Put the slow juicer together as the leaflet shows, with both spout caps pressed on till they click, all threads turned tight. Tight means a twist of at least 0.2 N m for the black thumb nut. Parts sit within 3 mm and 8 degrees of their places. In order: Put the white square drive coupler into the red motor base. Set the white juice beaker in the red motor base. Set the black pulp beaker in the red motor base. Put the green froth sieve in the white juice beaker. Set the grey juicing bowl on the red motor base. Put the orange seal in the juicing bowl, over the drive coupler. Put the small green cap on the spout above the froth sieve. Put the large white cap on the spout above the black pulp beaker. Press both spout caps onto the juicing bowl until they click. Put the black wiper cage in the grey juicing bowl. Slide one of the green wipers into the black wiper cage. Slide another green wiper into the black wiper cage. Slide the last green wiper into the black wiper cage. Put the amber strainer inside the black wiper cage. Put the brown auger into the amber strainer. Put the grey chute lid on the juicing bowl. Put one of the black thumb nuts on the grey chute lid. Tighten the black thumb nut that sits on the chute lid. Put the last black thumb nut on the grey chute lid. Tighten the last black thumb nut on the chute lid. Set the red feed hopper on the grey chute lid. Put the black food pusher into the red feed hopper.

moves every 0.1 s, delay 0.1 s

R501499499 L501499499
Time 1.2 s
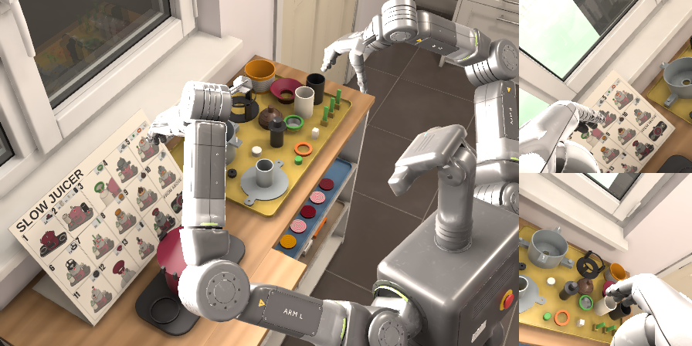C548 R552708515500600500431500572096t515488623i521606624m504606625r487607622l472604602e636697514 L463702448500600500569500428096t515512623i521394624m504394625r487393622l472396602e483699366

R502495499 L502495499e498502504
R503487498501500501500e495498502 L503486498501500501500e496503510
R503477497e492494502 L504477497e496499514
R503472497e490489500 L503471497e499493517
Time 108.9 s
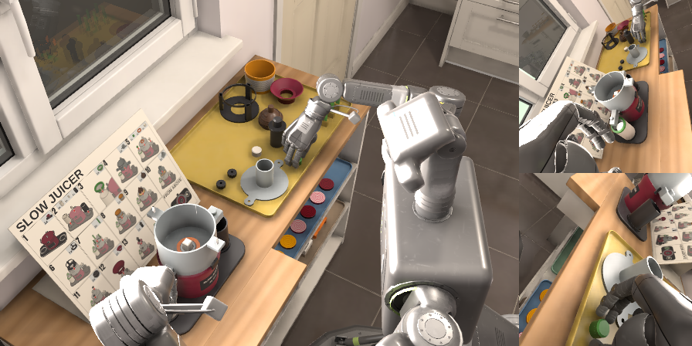C548 R529786522489599509438500421025t515527624i524567625m506566625r490540566l478539560e622744530 L464703357500600500507500400030t515475624i524431625m506431625r490460566l479461560e505709301

Rt500503500i500496500m500495500
Rt500504500i500496500m500495500
Ri500496500m500495500
Rt499499500i500496500m500500499
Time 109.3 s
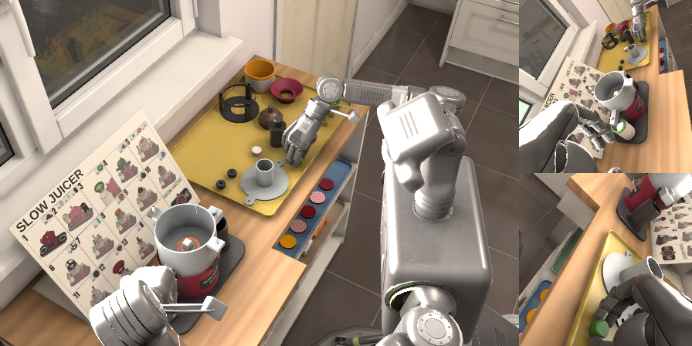C548 R529786522489599509438500421017t516529624i524562625m506561626r490540566l478539560e622744530 L464703357500600500507500400030t515475624i524431625m506431625r490460566l479461560e505709301

R498494497i500495500m500501499
R495484493t500504499i499500500m500498499
R490473485500501500500t501510498i499499499m500495499r500500498l501500498
R484465476500502500500r500500497l501500497e483490512
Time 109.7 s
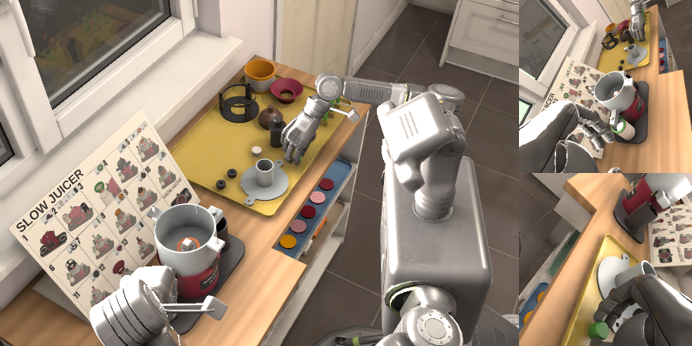C548 R528782521489599509438500422017t515529624i524561626m506561625r490540566l478539560e622744530 L464703357500600500507500400030t515475624i524431625m506431625r490460566l479461560e505709301

R480459469500503500500t501510498i499497499m500495499r500500497e476488515
R477456466500504500500i499496499m500494498r500500497l501500497
R477456465500504500500r500500497
R477457464499503500500r500500497l500500498
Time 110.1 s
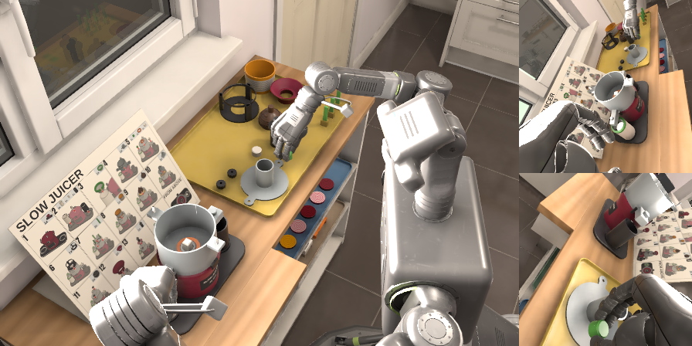C548 R519766509489599510434501425015t515530624i523561625m507560626r490540562l479539556e613738536 L464703357500600500507500400030t515475624i524431625m506431625r490460566l479461560e505709301

R476458463499503500500t501510497m499494497r500500497l500500498
R474460462500503500500l500500498
R473464460500504500500r500501497l500501498
R472468458499504501500t500511497i499495498m500494497l500501498
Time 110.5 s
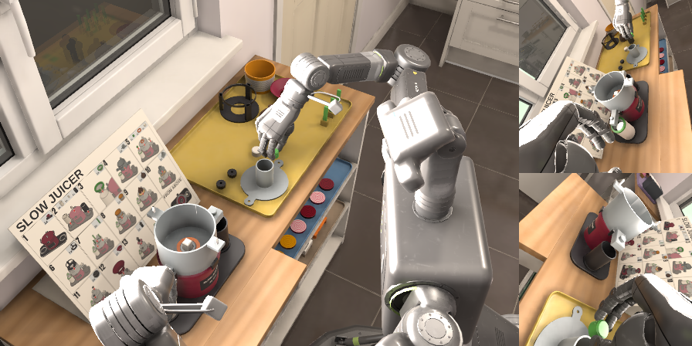C548 R509749494491599511431501427014t516530624i523561625m506560625r490540559l479539553e597723543 L464703357500600500507500400030t515475624i524431625m506431625r490460566l479461560e505709300

R471472456499505501500e451451497
R469477455500507500500t500513496i499494498m500493497r500501499l500501499
R468480454500509501500l500501499
R467485451499509501500i500495499r500501499l500501499
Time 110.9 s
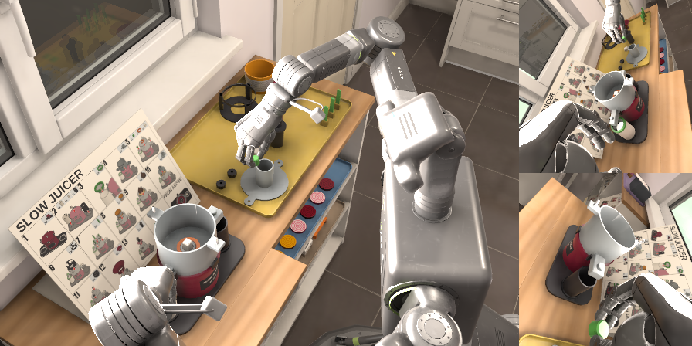C548 R497739476492599511425501433014t516531624i523561625m506560625r490541557l478541552e576702543 L464703357500600500507500400030t515475624i524431625m506431625r490460566l479461560e505709301

R467488451499508501500r499501499e447455470
R467489452500508500500
R466489453500508501500
R466491452500508501500
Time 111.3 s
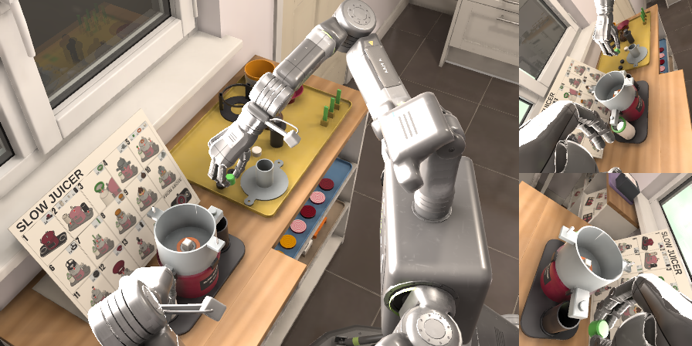C548 R483734456493599512418501443014t516531624i524561625m506560625r490542556l478542551e554684531 L463703356500600500507500400030t515475624i524431625m506431625r490460566l479461560e505709301

R467491452499508501500e458474453
R467491453499508501500e461478450
R466489453500508501500e464482448
R466490453500508501500e466488446
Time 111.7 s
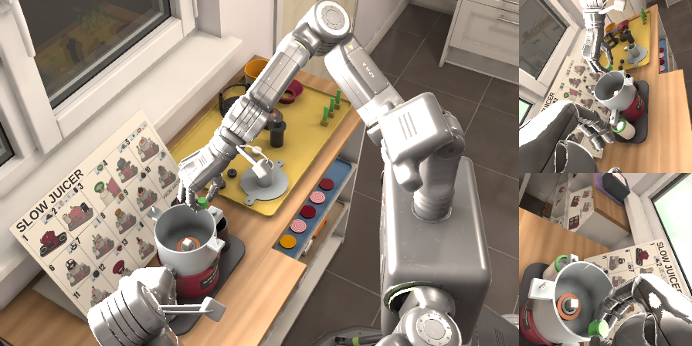C548 R469731437494599513412501452014t516531624i524561625m506560625r490542556l478542551e536673512 L463703356500600500507500400030t515475624i524431625m506431625r490460566l479461560e505709300

R466491452500508501500e469493444
R466493453500509501500e472497443
R468500455500510501500e474502443
R472513459499510501500e477508446
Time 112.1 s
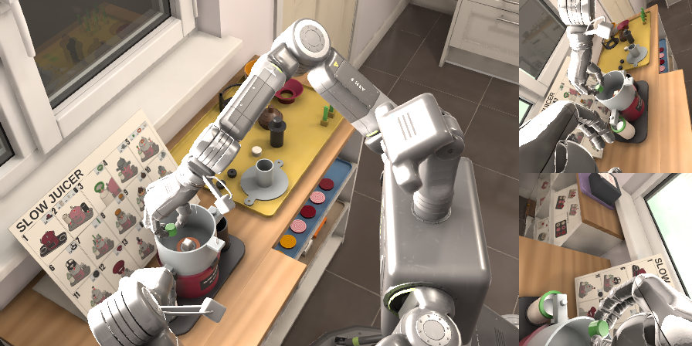C548 R455728417496599514407501463014t516531624i524561625m506560625r490542556l478542551e523669489 L463703356500600500507500400030t515475624i524431625m506431625r490460566l479461560e505709300

R480529470500508501500
R491541484500506501500t499512497r500501500
R499541497500504501500
R504533504
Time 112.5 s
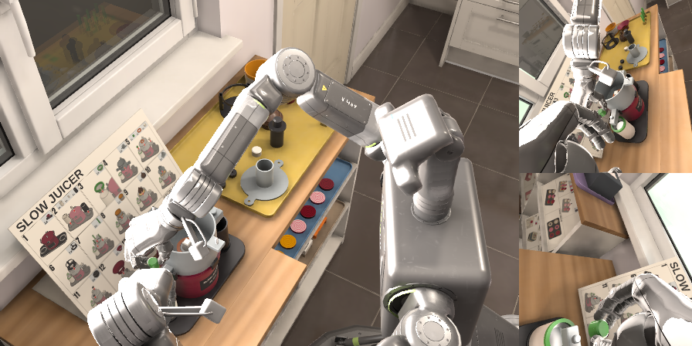C548 R448741405497599514404501473014t515531624i524560625m506560625r490543556l478542551e515674472 L463703356500600501507501400030t515475624i524431625m506431625r490460566l479461560e505709301

R504520504499501501500e497504499
R503508503e499500497
Re500499498
hold
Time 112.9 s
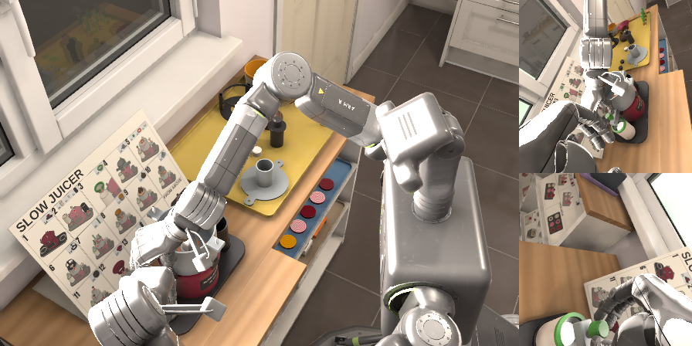C548 R448748406496599514403500474014t515531624i524560625m506560625r490543556l478542551e513676472 L464703356500600500507500400030t515475624i524431625m506431625r490460566l479461560e505708300

hold
hold
hold
R502499501
R503499502
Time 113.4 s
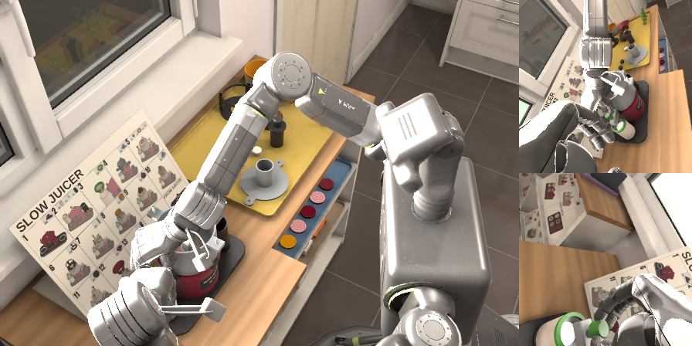C548 R448748406496599514403500474014t515531624i524560625m506560625r490543556l478542551e513676472 L463703356500600500507500400030t515475624i524431625m506431625r490460566l479461560e505709300

hold
Rt501512497m500492497
hold
hold
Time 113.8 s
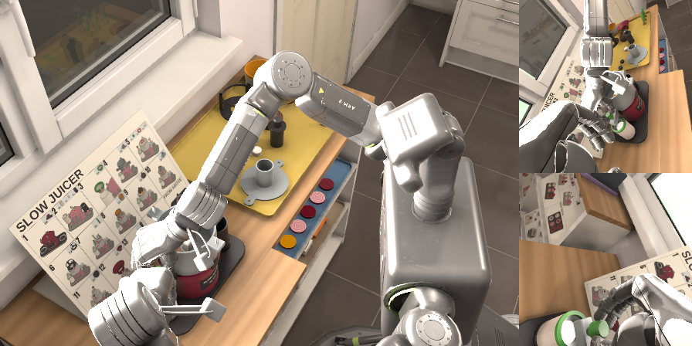C548 R449749407496599514403500474014t515530624i524560625m506560625r490543556l478542551e513676472 L463703356500600500507500400030t515475624i524431625m506431625r490460566l479461560e505709300

R501499501502500500500
R501500501503500501500
R501500500504500501500e498502493
R501501500504500501500e496506496
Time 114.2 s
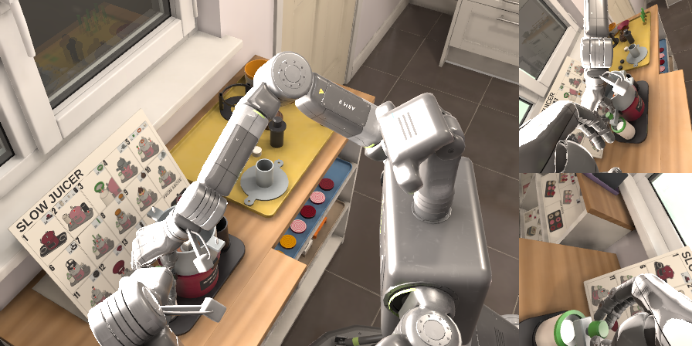C548 R449749407496599516403500474014t515530625i524560625m507559625r490543556l478542551e513676471 L463703356500600500507500400030t515475624i524431625m506431625r490460566l479461560e505709300

R501503501e494510499
R501505502e495509502
R501506501e496508501
R501505501
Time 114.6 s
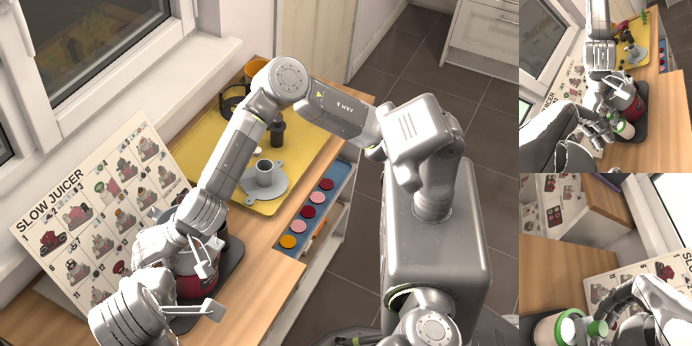C548 R449750407495598519403501474014t515530625i524560625m507559625r490543556l478542551e512679471 L463703356500600500507500400030t515475624i524431625m506431625r490460566l479461560e505709300

hold
hold
hold
R501499501t501510497i499497499m499494497
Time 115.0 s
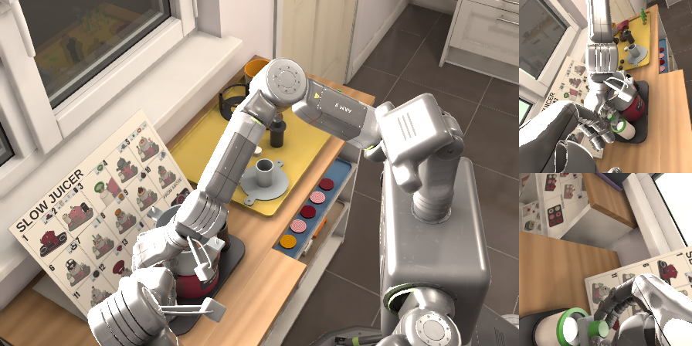C548 R449752407495598519403501474014t515530625i524560625m507559625r490543556l478542551e511680471 L463703356500600501507500400030t515475624i524431625m506431625r490460566l479461560e505709300

Rt500503499i500499499m500498499
Rt500499500i500501500m500501500
Rt500499500i500501500
Rt500498500i500502500m500502500
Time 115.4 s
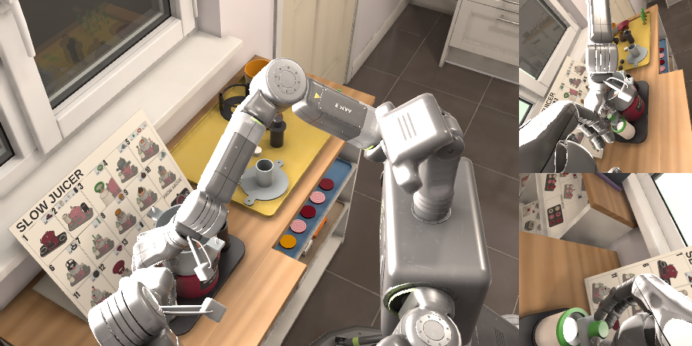C548 R449752407495598519403501474016t515529625i524561625m507560625r490543556l478542551e511680471 L463703356500600500507500400030t515475624i524431625m506431625r490460566l479461560e505709301

Rt500498500i500503500m500503500
Rt500495500i500506500m500508500r500499501l500499501
R502497501t500495500i500507500m500508500r500500503
R504488500t500497500r500499504l501498505
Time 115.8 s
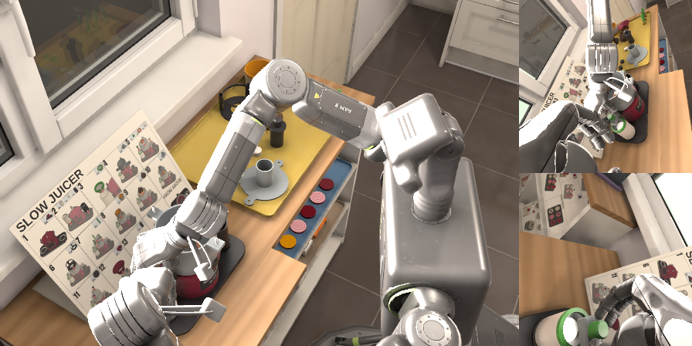C548 R449752407495598519403501474023t515526625i524565625m507564625r490543556l478541551e511680471 L463703356500600500507500400030t515475624i524431625m506431625r490460566l479461560e505709301

R508476498r500498507l501499504
R517464495500501500500
R526457491499502500500r500499505l500500502e515475498
R532453489499502500500r500500502e518472497
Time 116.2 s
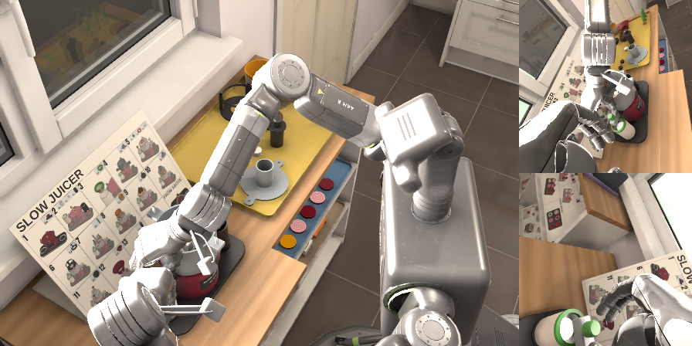C548 R452744406495598519403501475031t515523625i524570625m507570625r490540563l478540556e513676472 L463703356500600500507500400030t515475624i524431625m506431625r490460566l479461560e505709301

R534453491499502500500r500500502l500500502e519473498
R536458501499502499500e520476507
R536465514499503499500l501500502
R531482532498504499500
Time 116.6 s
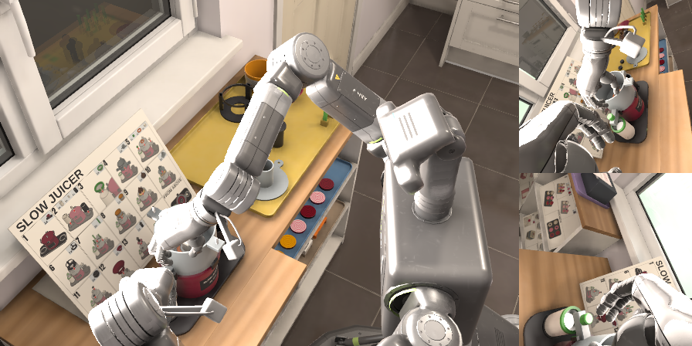C548 R465726402496598518403500477032t515523625i524570625m507570625r490540566l478540558e521665473 L464703356500600501507501400030t515475624i524431625m506431625r490460566l479461560e505709300

R524500546497505500500
R518513554497505499500e517503548
R514518554498505499500e517506545
R512521553498505499500e517510545
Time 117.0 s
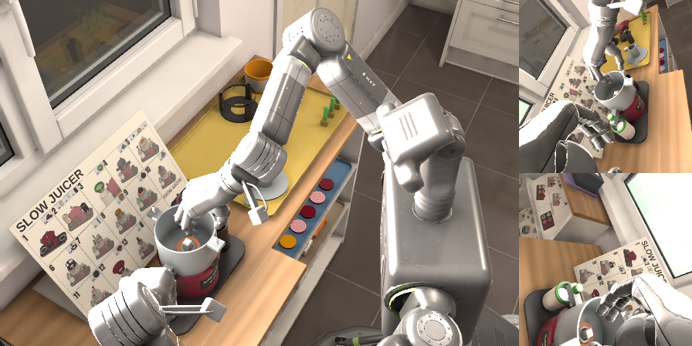C548 R475724418497599515401499483032t515523625i524570625m507570625r490540566l479539559e529662489 L463703356500600500507500400030t515475624i524431625m506431625r490460566l479461560e505709301

R512521553498504500500e518514546
R512521553498504500500e520518545
R512521553499504500500e522521544
R512521553499504499500e525524543
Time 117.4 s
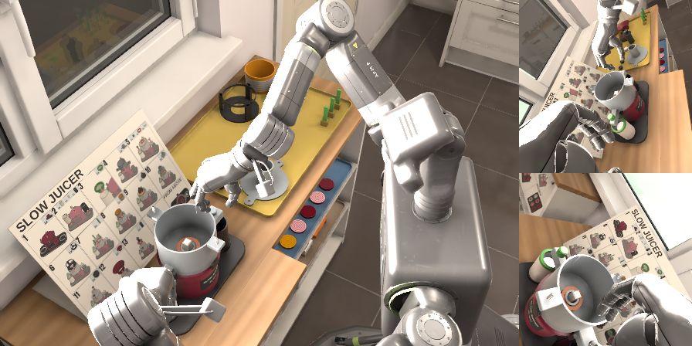C548 R480732439498599512401499490032t515523625i524570625m507570625r490540566l479539559e537667508 L464703356500600501507501400030t515475624i524431625m506431625r490460566l479461560e505709300

R512520553498504499500e529526542
R512520553498504500500e533529541
R512520553499504500500e535531538
R512521553499504500500
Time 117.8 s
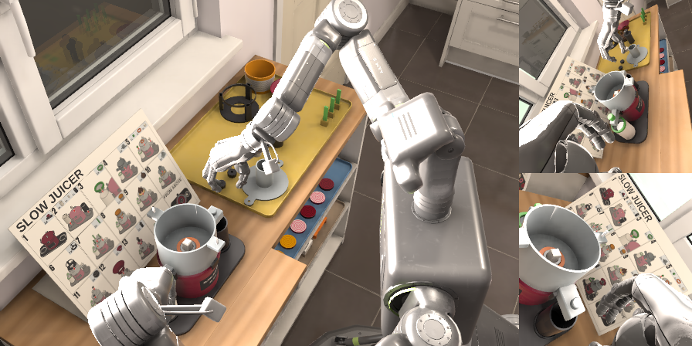C548 R484741461499600509400499495032t515523625i524570625m507570625r490540566l479539559e549678526 L463703356500600501507501400030t515475624i524431625m506431625r490460566l479461560e505709300

R512521553498504500500e539546533
R512521552498504500500e541550529
R512520552498504500500e544550523
R512520552499504500500e544546516
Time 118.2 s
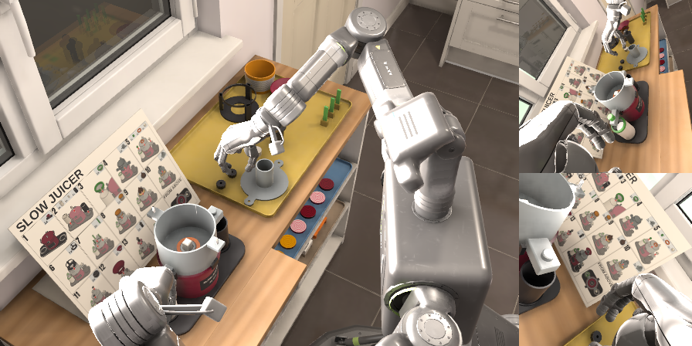C548 R489750482499600506400499501032t515523625i524570625m507570625r490540566l479539559e566696540 L464703356500600500507500400030t515475624i524431625m506431625r490460566l479461560e505709300

R512520552499504499500
R511520553499505499500
R512521552498505500500
R512521552498505500500
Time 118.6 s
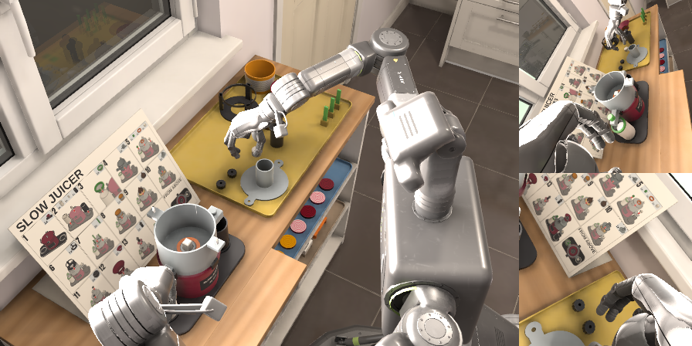C548 R494759504500600504400500507032t515523625i524570625m507570625r490540566l479539559e584713544 L464703357500600500507500400030t515475624i524431625m506431625r490460566l479461560e505709300

R511522550498505500500
R510525545
R509528538500502500500
R506525527500501500500
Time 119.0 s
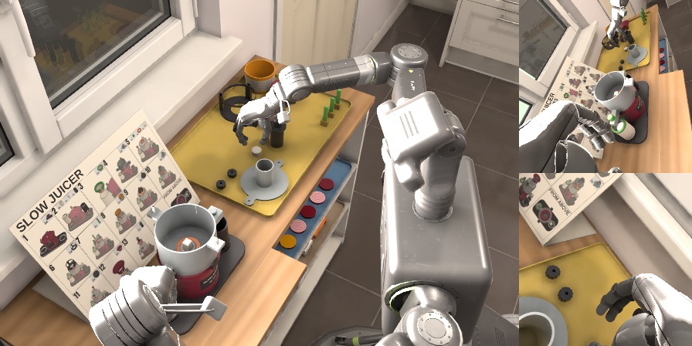C548 R498769524501600500401501513032t515523625i524570625m507570625r490540566l479539559e597723543 L464703357500600500507500400030t515475624i524431625m506431625r490460566l479461560e505709300

R503519516
R502510506
R501503501
hold
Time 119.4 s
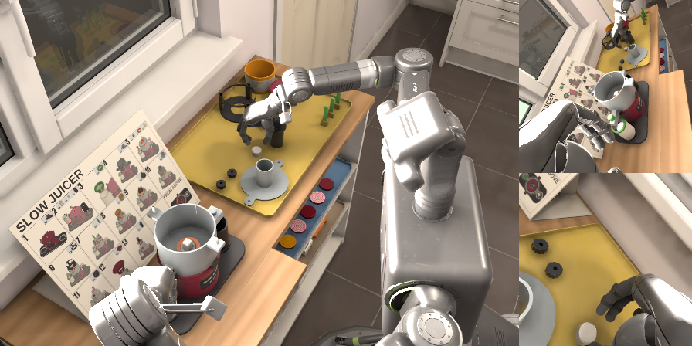C548 R500777532501600500401501514032t515523625i524570625m507570625r490540566l479539559e601724542 L464703357500600500507500400030t515475624i524431625m506431625r490460566l479461560e505709300

hold
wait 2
R500498498
R500498497
hold
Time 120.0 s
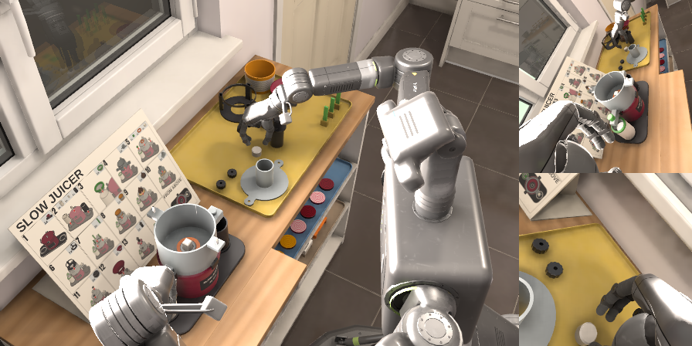C548 R500777532501600500401501514032t515523625i524570625m507570625r490540566l479539559e601724542 L464703357500600500507500400030t515475624i524431625m506431625r490460566l479461560e505709300

R500499499
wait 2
R501509499500501501500t500497500i499504500m500504500
R501518499t500494500i499507500m500507500
R501522499i500506500
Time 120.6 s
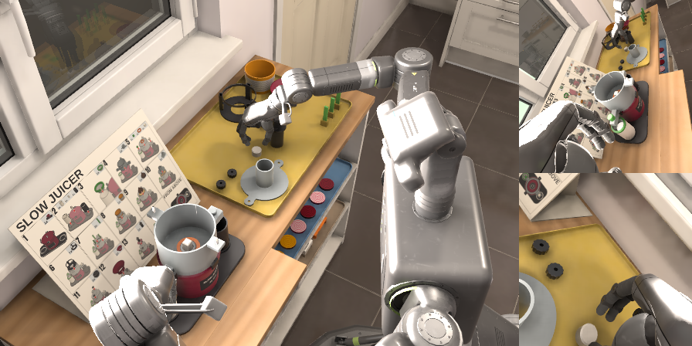C548 R499778532500600500401500514033t515523625i524571625m507571625r490540566l479539559e600724542 L464703357500600500507500400030t515475624i524431625m506431625r490460566l479461560e505709300

R500519500
R500511500
hold
hold
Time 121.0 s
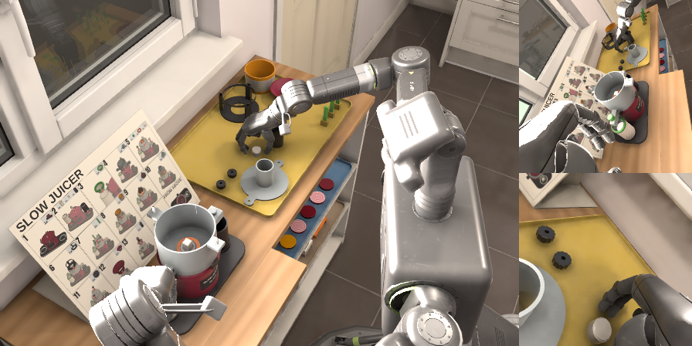C548 R499786532500600500401500514044t515517625i524577625m507577625r490540566l479539559e599723543 L464703357500600500507500400030t515475624i524431625m506431625r490460566l479461560e505709300

hold
Rt500507500i500495500m500495500
hold
Rt500507500m500495500
Rt500505500i500496500m500495500
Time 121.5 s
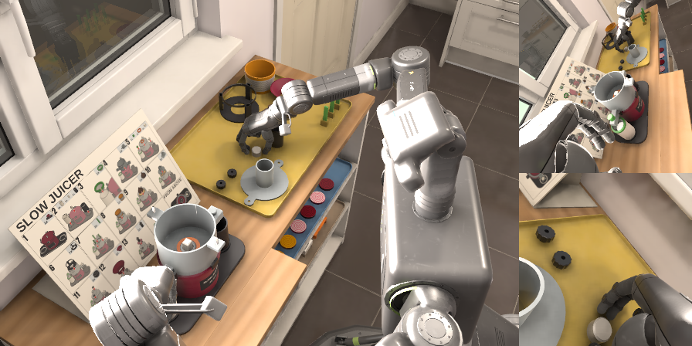C548 R499786532500600500401500515034t515523625i524572625m507573625r490540566l479539559e600723543 L464703357500600500507500400030t515475624i524431625m506431625r490460566l479461560e505709300

Rt500505500i500496500m500495500
Rt500505500i500496500m500495500
Rt500505500i500496500m500495500
R500499499499500500500t500500499i500496501m500499500
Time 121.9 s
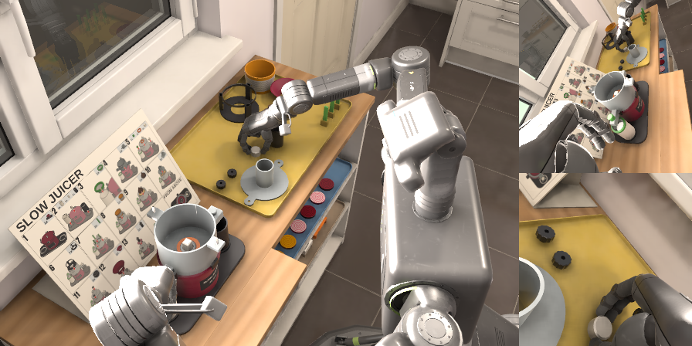C548 R499786532500600500401500515025t515528625i524568625m507568626r490540566l479539559e600723543 L464703357500600500507500400030t515475624i524431625m506431625r490460566l479461560e505709300

Rt500502499i499500500m500498499
R500498499t500509497i499498499m499496498r500500499
R498490495t501516496i499495498m499493498r500500497l500500497
R494481489501501500500t501519495i499492498m500491497
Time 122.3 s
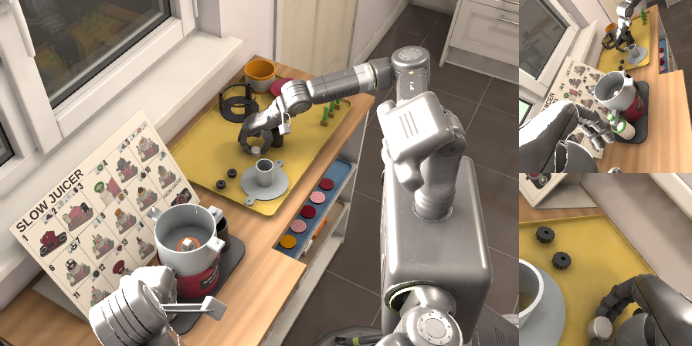C548 R499786531500600499401500515023t515529624i523567625m506567625r490540566l479539559e599723543 L464703357500600500507500400030t515475624i524431625m506431625r490460566l479461560e505709300

R488472479501502500500m500491497r500500497
R482468470500503500500r500500497l501501498
R479466464500503500500t501516495l501501498
R479465460500503500500r500500497l501501498
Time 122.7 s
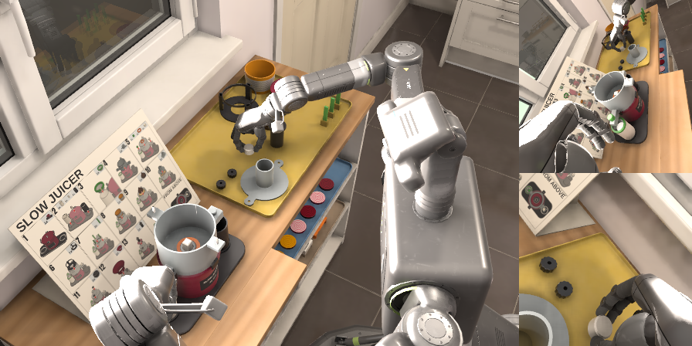C548 R494775522500600500402500518021t515530624i524567625m506567625r490540562l479540555e594720544 L464703357500600500507500400030t515475624i524431625m506431625r490460566l479461560e505709300

R481468458500504500500r500500497l500500498
R483471455500505500500
R486474451500507500500r500501497l500500498
R489478449500508500500
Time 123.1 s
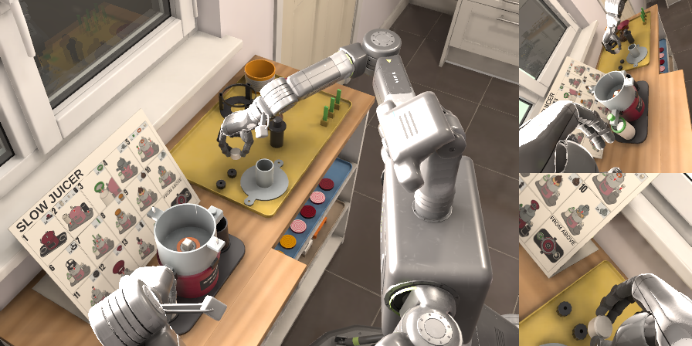C548 R486763505500600500403500524021t515530624i524567625m506566625r490540559l479540553e578712544 L464703357500600500507500400030t515475624i524431625m506431625r490460566l479461560e505709300

R490480448500508500500
R491482447500508500500r500501499l500501499e448470480
R491482447500508500500e447468473
R491482447500508500500
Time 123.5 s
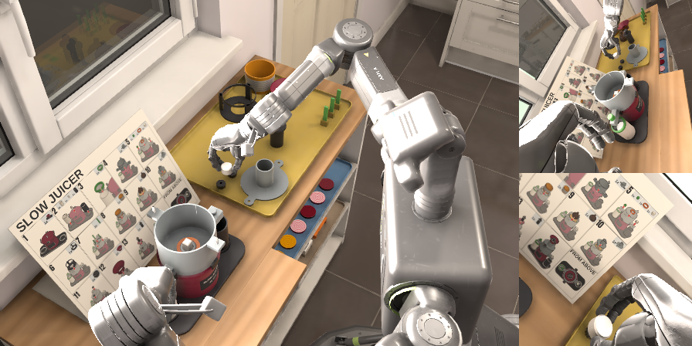C548 R481755484500600500406500535021t515530624i524567625m506566625r490541557l478541551e557701538 L463703357500600500507500400030t515475624i524431625m506431625r490460566l479461560e505709300

R491482447500508500500r499501499
R491482447500508500500
R492486451500507500500e460478459
R492490457499506500500e467482460
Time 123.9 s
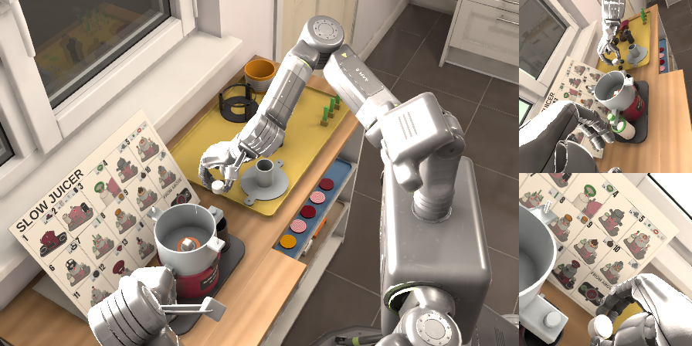C548 R477748462500600501411500545021t515530624i524567625m506566625r490542556l478542551e536690524 L463703356500600500507500400030t515475624i524431625m506431625r490460566l479461560e505709300

R493497468499505500500
R494504479
R497506491
hold
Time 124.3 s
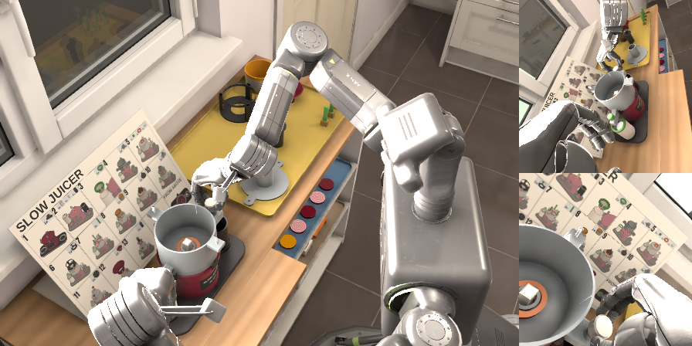C548 R474748450500600500414500550021t515530624i524567625m506566625r489542556l478542551e525685511 L463703356500600501507500400030t515475624i524431625m506431625r490460566l479461560e505709300

hold
hold
hold
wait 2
R502500502
